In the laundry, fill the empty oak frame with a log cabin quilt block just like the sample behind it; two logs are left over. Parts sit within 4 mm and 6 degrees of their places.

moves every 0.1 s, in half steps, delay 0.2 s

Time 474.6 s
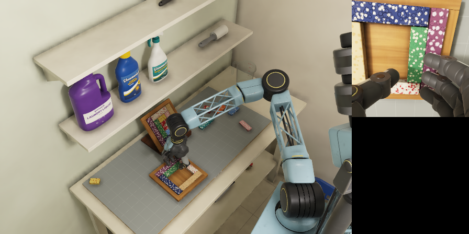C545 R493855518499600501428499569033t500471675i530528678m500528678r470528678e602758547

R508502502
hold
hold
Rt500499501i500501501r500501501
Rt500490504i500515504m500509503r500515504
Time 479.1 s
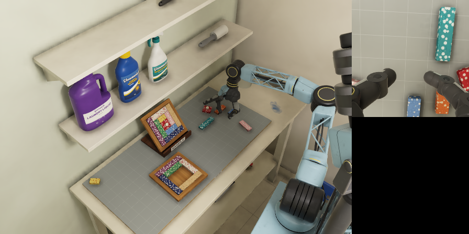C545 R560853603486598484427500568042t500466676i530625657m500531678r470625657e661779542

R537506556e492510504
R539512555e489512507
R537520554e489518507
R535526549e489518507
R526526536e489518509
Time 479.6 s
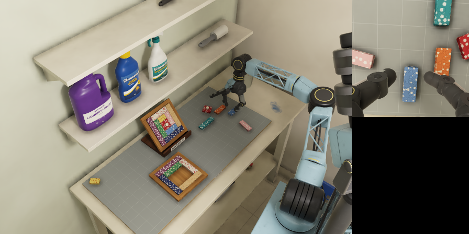C545 R571855619486598484427501568042t500466676i530625657m500531678r470625657e659783544

R517520524
R509512511
R503502503
hold
hold
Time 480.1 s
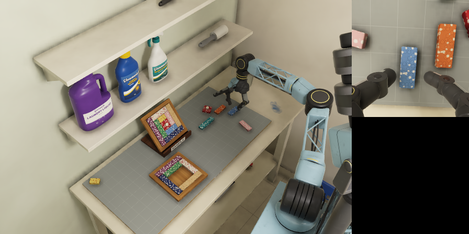C545 R576860626486598484427500568042t500466676i530625657m500531678r470625657e657787545

R499510491500502500500
R497518484500504500500
R497526489500504500500
R499526497t500501500m500498500
R498524499
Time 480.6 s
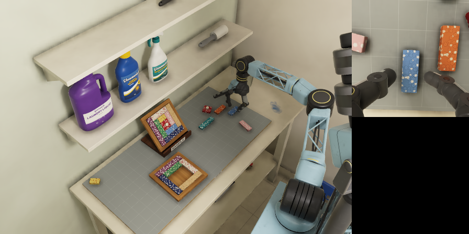C545 R576862624486598485428500569042t500466676i530625657m500531678r470625657e658787545

R500518500t500506499i500497503m500490498r500497503e502516501
R500510500t500502500i500499500m500499500r500499500
Rt500504499i500498501m500494498r500498501
Rt500500501i500501499m500503501r500501499
Ri500505496r500505496
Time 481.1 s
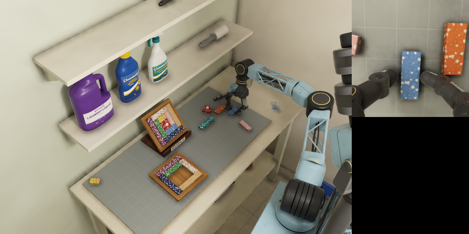C545 R576867624486598485428500570034t500469675i530623659m500526677r470623659e659790545

Rt500500501i500505495m500501501r500505495
Rt500504500i500503497m500496500r500503497
Rt500505500
Rt500505500m500496500
Rt500505500m500496500
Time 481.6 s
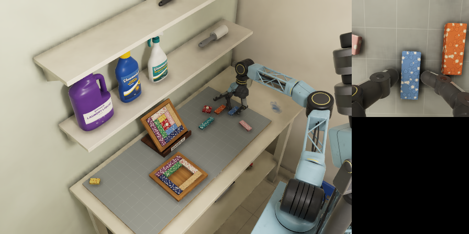C545 R576867624486598485428501569032t500470676i530624657m500526678r470624657e658790545

R498502499t500505500m500496501
Rt500503499m500499500
Rt500505498i500498502m500495498r500498501
R498500499t500508497i500493506m500489496r500493506
R498482499t500511496m500484494r500493506
R499462496i500492506r500492506
R499448479t500509497i500492506m500487495r500492506
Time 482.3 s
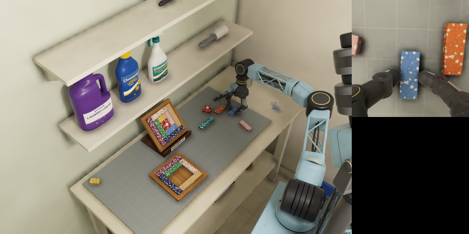C545 R575867624486598485428501569025t500474676i530623658m500522678r470622658e658790545

R494446458499498502500t500506499i500492506m500493498r500492506e526470485
R476450431499492502500t500505499i500492505m500494498r500492505e531476483
R456462408497484501500i500492505m500493498r500492505e521480488
R441480397497468503500t500507498i500492505m500491497r500492505e508486494
R434494397497454503500t500508498i500492505m500489497r500492505e495500503
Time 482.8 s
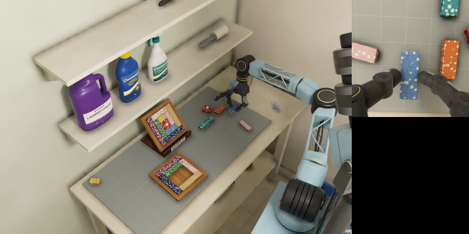C545 R573855615486598485426500568024t500474676i530611668m500521678r470611668e663783542

R430500398495452503500t500509497i500492505m500488496r500492505e482506509
R424500398495454503500t500510497i500493503m500486495r500493504e475508513
R424500398496456505500t500510497m500484494e470504514
R422502397496456505500i500497501e465508516
R422502397497458503500i500497501e458508518
